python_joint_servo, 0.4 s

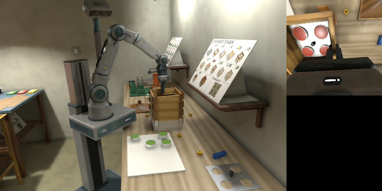R joints -68 19 -4 110 2 51 16, 253 414 219, 0 0 -100, -73 68 0, 9. Torso joints 519. Base. Camera 1078 -683 615, -65 70 -29, 74 67 -6
arm.servo_j([-1.195, 0.339, -0.073, 1.918, 0.035, 0.885, 0.286])
arm.gripper.move(0.009)
torso.move(0.519)
base.move(0.000, 0.000, 0.000)

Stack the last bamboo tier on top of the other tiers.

arm.servo_j([-1.191, 0.340, -0.071, 1.923, 0.041, 0.877, 0.279])
arm.gripper.move(0.034)
